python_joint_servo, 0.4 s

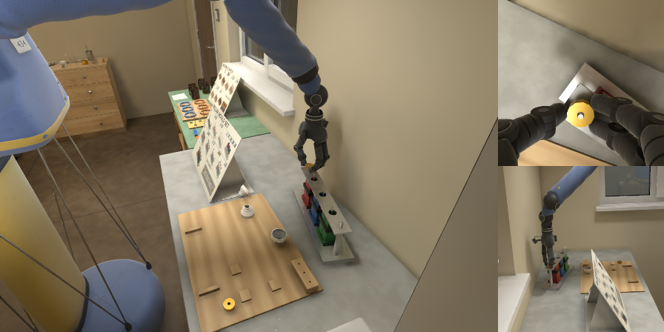R joints 100 15 -147 66 -41 28 -141, 962 -252 898, 0 -1 -100, 34 -94 1, 25, tips 0 -27 177, 15 20 178, -15 21 178. Torso joints 841. Base. Camera 462 -1011 1471, 27 79 -54, 94 -34 -4
arm.servo_j([1.752, 0.267, -2.572, 1.155, -0.718, 0.497, -2.464])
arm.gripper.move(0.025)
arm.move_thumb(0.000, -0.027, 0.177)
arm.move_index(0.015, 0.020, 0.178)
arm.move_middle(-0.015, 0.021, 0.178)
torso.move(0.841)
base.move(0.000, 0.000, 0.000)

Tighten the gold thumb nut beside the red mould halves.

arm.servo_j([1.697, 0.324, -2.400, 1.127, -0.879, 0.413, -1.937])
arm.gripper.move(0.009)
arm.move_thumb(0.000, -0.021, 0.175)
arm.move_index(0.015, 0.017, 0.177)
arm.move_middle(-0.015, 0.018, 0.177)
